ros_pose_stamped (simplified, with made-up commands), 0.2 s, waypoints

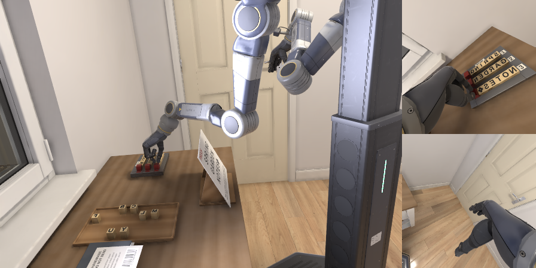R 422 -165 335, 0 0 -100, 100 0 0, 96, tips 15 -12 123, 21 106 124, 4 106 125, -13 107 122, -28 104 102. L 487 437 59, 0 0 -100, -48 -88 0, 0, tips 15 -38 124, 16 -56 125, 7 -43 74, -9 -40 66, -22 -39 59. Base. Camera -587 724 550, 85 -40 -34, -46 -88 -10
right_pose: {position: {x: 0.4221, y: -0.1652, z: 0.3348}, orientation: {x: 0.707, y: 0.707, z: -0.002, w: 0.000}}
right_gripper: {position: 0.0960}
right_thumb: {thumb_x: 0.0149, thumb_y: -0.0120, thumb_z: 0.1231}
right_index: {index_x: 0.0211, index_y: 0.1056, index_z: 0.1242}
right_middle: {middle_x: 0.0039, middle_y: 0.1063, middle_z: 0.1253}
right_ring: {ring_x: -0.0126, ring_y: 0.1067, ring_z: 0.1216}
right_little: {little_x: -0.0282, little_y: 0.1043, little_z: 0.1022}
left_pose: {position: {x: 0.4872, y: 0.4371, z: 0.0588}, orientation: {x: -0.968, y: 0.250, z: 0.001, w: 0.000}}
left_gripper: {position: 0.0000}
left_thumb: {thumb_x: 0.0154, thumb_y: -0.0380, thumb_z: 0.1244}
left_index: {index_x: 0.0163, index_y: -0.0556, index_z: 0.1255}
left_middle: {middle_x: 0.0066, middle_y: -0.0434, middle_z: 0.0737}
left_ring: {ring_x: -0.0095, ring_y: -0.0403, ring_z: 0.0661}
left_little: {little_x: -0.0217, little_y: -0.0392, little_z: 0.0594}
base: {forward: 0.0000, left: 0.0000, turn_left: 0.000}

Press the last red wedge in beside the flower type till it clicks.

right_pose: {position: {x: 0.4219, y: -0.1661, z: 0.3346}, orientation: {x: 0.707, y: 0.707, z: -0.001, w: 0.000}}
left_pose: {position: {x: 0.4865, y: 0.4350, z: 0.0833}, orientation: {x: -0.970, y: 0.242, z: 0.001, w: 0.003}}
left_thumb: {thumb_x: 0.0156, thumb_y: -0.0378, thumb_z: 0.1244}
left_index: {index_x: 0.0161, index_y: -0.0560, index_z: 0.1252}
left_middle: {middle_x: 0.0066, middle_y: -0.0434, middle_z: 0.0738}
left_ring: {ring_x: -0.0095, ring_y: -0.0403, ring_z: 0.0660}
left_little: {little_x: -0.0215, little_y: -0.0391, little_z: 0.0594}
base: {forward: -0.0005, left: -0.0001, turn_left: 0.001}
